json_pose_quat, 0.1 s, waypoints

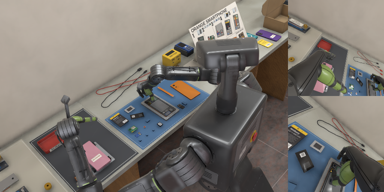R 537 -212 32, -12 4 -99, 97 -19 -13, 24, tips 17 20 107, 16 74 107, 7 44 74, -10 41 65, -22 40 58. L 541 192 229, 3 -83 -56, -88 -29 38, 96, tips 15 12 123, 21 -106 124, 4 -106 125, -13 -107 122, -28 -104 102. Base. Camera -269 730 1148, 49 -57 -66, -80 -60 -8
{"right": {"position": [0.537, -0.212, 0.032], "rotation": [0.055, -0.771, -0.633, 0.033], "gripper": 0.024, "thumb": [0.017, 0.020, 0.107], "index": [0.016, 0.074, 0.107], "middle": [0.007, 0.044, 0.074], "ring": [-0.010, 0.041, 0.065], "little": [-0.022, 0.040, 0.058]}, "left": {"position": [0.541, 0.192, 0.229], "rotation": [0.395, 0.764, -0.445, 0.250], "gripper": 0.096, "thumb": [0.015, 0.012, 0.123], "index": [0.021, -0.106, 0.124], "middle": [0.004, -0.106, 0.125], "ring": [-0.013, -0.107, 0.122], "little": [-0.028, -0.104, 0.102]}, "base": [0.000, 0.000, 0.000]}

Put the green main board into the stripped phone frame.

{"right": {"position": [0.519, -0.148, 0.044], "rotation": [0.056, -0.771, -0.634, 0.035], "gripper": 0.025, "thumb": [0.017, 0.019, 0.107], "index": [0.016, 0.075, 0.107], "middle": [0.007, 0.044, 0.073], "ring": [-0.010, 0.040, 0.066], "little": [-0.022, 0.040, 0.059]}}
